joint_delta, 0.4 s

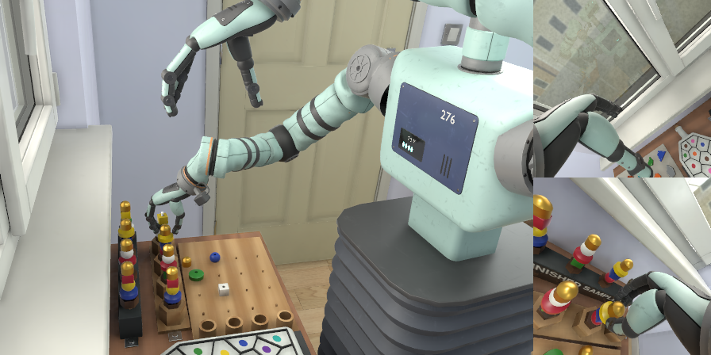R joints 21 40 -24 112 48 -113 102, 467 -294 123, -1 -1 -100, 86 -52 0, 26, tips 12 20 104, 20 59 105, 5 59 106. L joints 125 57 -83 100 122 -98 100, 482 82 530, 0 0 -100, -100 0 0, 81, tips 13 10 103, 18 -89 104, 3 -90 105. Torso joints 312. Base. Camera 637 590 705, -36 -82 -45, -93 37 8

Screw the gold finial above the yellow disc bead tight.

R485661475492600888033501t501499500i500500500m500500500 L500499500499500500500500 B500500500
